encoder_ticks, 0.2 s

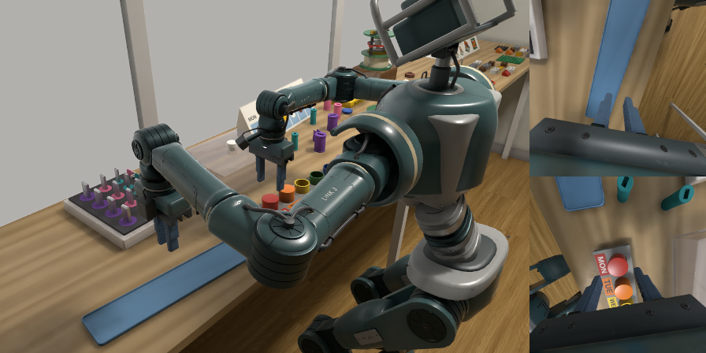R joints 89 -13 -85 81 -92 95 5, 348 161 112, 1 0 -100, 100 -1 1, 56. L joints 88 102 -77 109 -86 100 -84, 299 520 152, 1 0 -100, -100 2 -1, 21. Torso joints 302. Base. Camera -292 900 685, 58 -65 -50, -75 -67 0
3059,1898,1082,2971,996,3130,2099,56,3053,3214,1173,3287,1070,3189,1091,21,302,0,0,2048

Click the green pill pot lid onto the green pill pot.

3059,1900,1082,2974,995,3130,2101,56,3053,3214,1174,3290,1070,3190,1093,21,302,-1,-5,2053
